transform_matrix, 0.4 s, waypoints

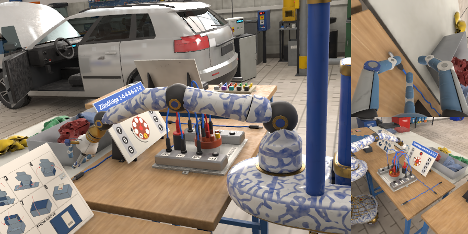R 869 53 901, 68 -3 -73, 33 -88 34, 42, tips 0 -29 147, 25 15 146, -25 15 147. Base. Camera -121 1181 1496, 40 -87 -30, -91 -39 -9
matrix: 0.654 0.329 0.682 0.869 0.473 -0.881 -0.028 0.053 0.591 0.341 -0.731 0.901; gripper: 0.042; thumb: 0.000 -0.029 0.147; index: 0.025 0.015 0.146; middle: -0.025 0.015 0.147
base: 0.000 0.000 0.000

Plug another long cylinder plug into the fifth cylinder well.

matrix: 0.644 0.321 0.695 0.879 0.466 -0.885 -0.023 0.051 0.607 0.339 -0.719 0.883; gripper: 0.043; thumb: 0.000 -0.029 0.146
